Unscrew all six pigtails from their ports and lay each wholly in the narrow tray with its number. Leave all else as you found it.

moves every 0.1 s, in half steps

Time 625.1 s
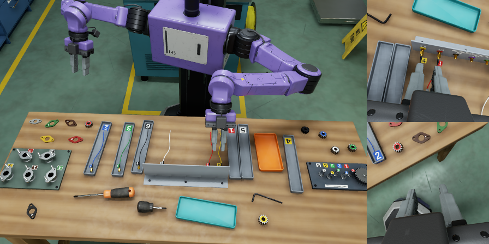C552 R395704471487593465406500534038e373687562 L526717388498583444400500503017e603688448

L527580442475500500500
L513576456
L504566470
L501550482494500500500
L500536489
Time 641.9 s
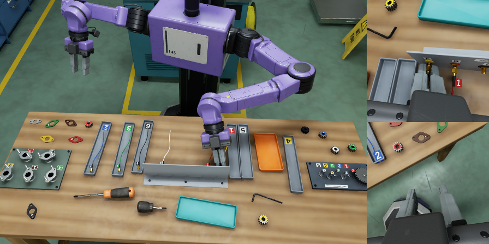C552 R395704472487593465406500534038e373687562 L529731381511576436402519505008e601686446

L490496501506498661500
L490494501506496656500
L490492501506496650500
L496492501506496619500
L499492501503498582500
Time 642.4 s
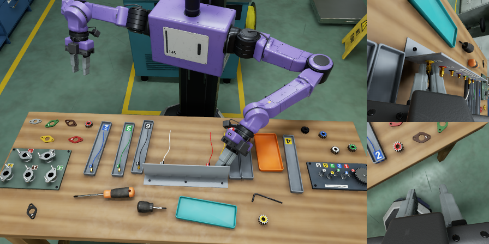C552 R395704472487593465406500534038e373687562 L527731381440551438433426504008e623695469

L501496501503498545500
L501498501503498520510
L501498501500498492507
L504500501498498465500
L503502500497500426500
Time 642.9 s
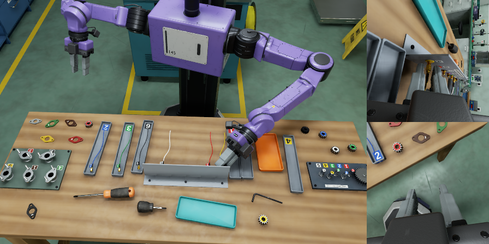C552 R395704472487593465406500534038e373687562 L527731381433542438446416502015e624695471

L507502499495500391500
L510502499495500363500
L513498499494500344500
L514494497491498336500
L513490499491500330500
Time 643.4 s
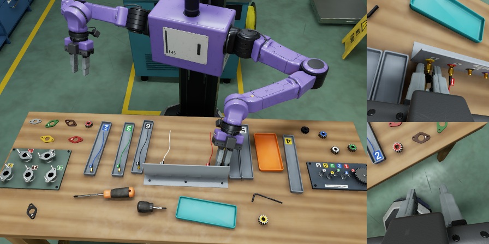C552 R395704471487593465406500534038e373687562 L528732381487577437401487504015e610689453

L513488499489500332500
L511486500489500337500e306444415
L508486497491500367500
L504488499493500405500
L501492499497500443500
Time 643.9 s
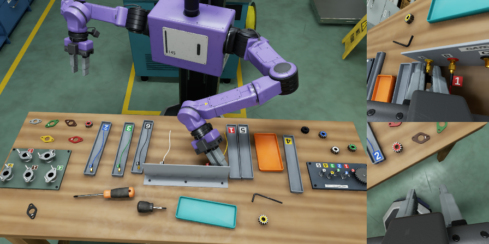C552 R395704471487593465406500534038e373687562 L530731381554552434433574503015e579679437

L503496500497500472485
L500498500500500500500
L497500500500500528500e535508507
L494502500503500571500
L493502501506500610500e636532542
